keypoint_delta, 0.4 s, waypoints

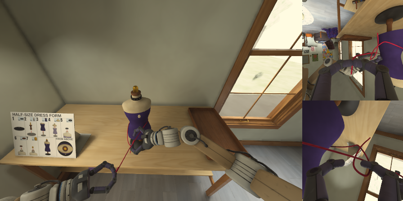R -102 489 318, -79 54 29, -12 33 -94, 36, tips 0 -26 130, 0 26 131. L -144 492 170, 86 28 43, -45 1 89, 0, tips 0 6 130, 0 -6 131. Base. Camera 704, 0 58 81, 100 0 0

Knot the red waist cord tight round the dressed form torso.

R508494497500502496501499504t500500500i500500500 L500500500t500481484i500528475 B500500500
